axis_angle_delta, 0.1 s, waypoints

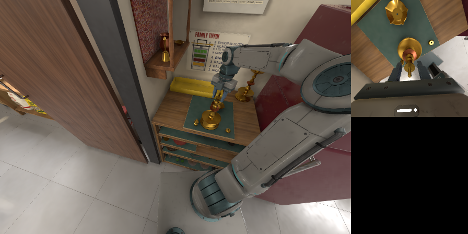R 497 -110 242, 0 0 -100, -73 -69 0, 42. Base. Camera 1 147 671, 65 -2 -76, -4 -100 0

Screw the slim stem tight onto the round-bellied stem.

position: 0.0 0.0 -0.1; rotation: 0.00 0.00 1.00 28.2
base: 0.0 0.0 0.0
